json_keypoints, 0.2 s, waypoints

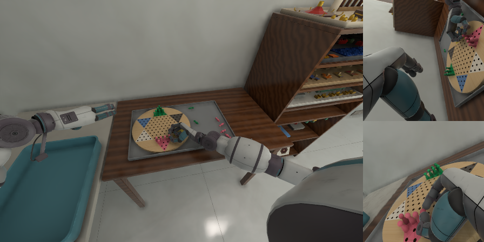R 653 -182 47, 27 87 -42, 96 -26 8, 0, tips 24 44 133, 27 71 135, 9 56 78. L 730 113 266, 72 -24 -66, 12 97 -22, 119, tips 21 14 152, 30 -130 154, 6 -130 154. Base. Camera 188 -35 683, 62 -30 -72, -44 -90 0
{"right": {"points": [620.8, -286.6, 97.5, 643.3, -179.7, 46.7, 662.6, -184.9, 48.2], "thumb": [24.3, 43.8, 133.2], "index": [27.1, 71.0, 134.8], "middle": [8.9, 56.3, 78.5]}, "left": {"points": [644.3, 140.8, 345.0, 738.6, 179.9, 251.2, 721.8, 45.2, 281.2], "thumb": [21.4, 13.6, 151.9], "index": [29.9, -129.7, 153.6], "middle": [5.8, -130.2, 154.5]}, "base": [0.0, 0.0, 0.000]}

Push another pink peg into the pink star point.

{"right": {"points": [620.0, -286.1, 93.5, 642.4, -179.2, 42.7, 661.7, -184.4, 44.2], "thumb": [24.6, 47.9, 131.2], "index": [27.4, 67.0, 132.8], "middle": [8.9, 56.4, 78.5]}, "left": {"points": [644.3, 140.8, 344.9, 738.7, 179.8, 251.1, 721.9, 45.2, 281.2], "thumb": [21.4, 13.5, 151.9], "index": [29.9, -129.6, 153.6], "middle": [5.8, -130.1, 154.5]}, "base": [0.0, -0.1, 0.000]}
